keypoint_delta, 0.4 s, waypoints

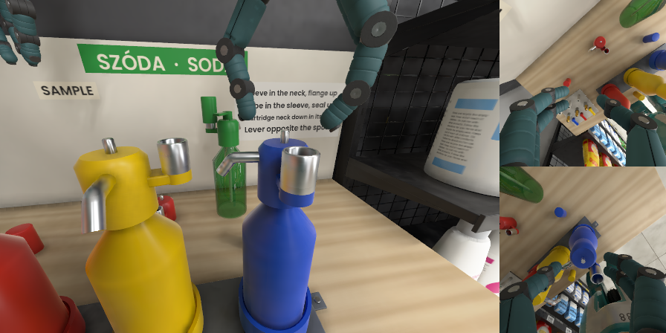R 33 10 168, -1 100 -1, 88 1 -47, 62, tips 0 -40 145, 12 39 146, -12 39 146. L -339 -61 313, 0 100 -1, 87 0 -49, 40, tips 0 29 145, 12 -28 146, -12 -28 146. Base. Camera 300, 0 37 93, 100 0 0

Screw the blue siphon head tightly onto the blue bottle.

R500525501496501503504500498t500500500m500500500 L500500500504500498496501502t500500500i500501500m500501500 B500500500
